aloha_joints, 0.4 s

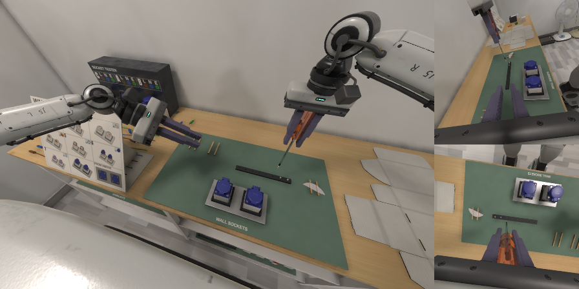R joints 95 23 -81 82 -87 101 -120, 507 -99 230, 0 0 -100, 0 100 0, 25. L joints 47 81 -52 117 -54 48 -69, 431 187 215, 26 -79 -55, -96 -18 -19, 20. Torso joints 377. Base. Camera 146 25 545, 64 21 -74, 31 -95 0
[0.829, 1.415, -0.916, 2.049, -0.941, 0.830, -1.198, 0.16, 1.651, 0.400, -1.410, 1.433, -1.520, 1.770, -2.101, 0.19, 0.377, 0.000, 0.000, 0.000]

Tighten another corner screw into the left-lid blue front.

[0.828, 1.418, -0.916, 2.052, -0.939, 0.829, -1.200, 0.16, 1.668, 0.404, -1.397, 1.474, -1.499, 1.789, -2.138, 0.00, 0.377, 0.000, 0.000, 0.000]
